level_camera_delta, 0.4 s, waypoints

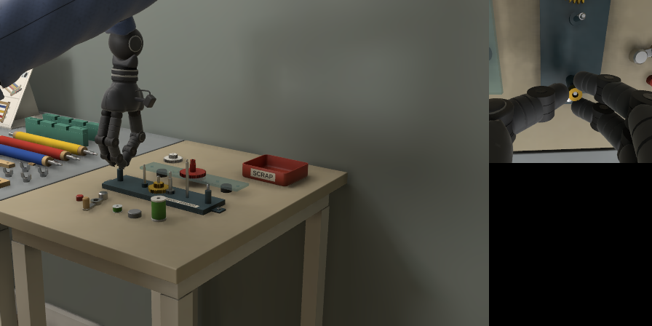R -275 441 1487, -5 99 -9, -55 -11 -83, 3, tips 0 -13 175, 15 12 177, -15 12 177. Base. Camera 506, 1 29 96, 100 -2 0

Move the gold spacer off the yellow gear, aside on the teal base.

R500508501500500500497t500501499i500499499m500499500 B500500500
